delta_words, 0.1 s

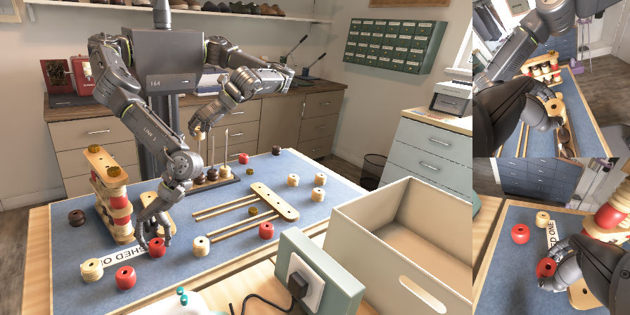R -168 485 491, 17 92 -35, -98 17 -2, 36, tips 12 11 105, 21 58 106, 5 61 105, -9 34 55, -18 32 50. L -100 309 793, -33 89 32, 69 0 72, 31, tips 13 -17 104, 20 -60 105, 5 -61 105, -9 -35 47, -18 -35 43. Base. Camera 526, 2 45 89, 100 -5 0

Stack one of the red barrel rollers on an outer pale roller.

R up 11 away 1 close 18t502517497i499494498m500492498r500500497l501500498 L down 18 away 1 close 15t502470489i498515496m500515494r500500500l500500500 B500500500
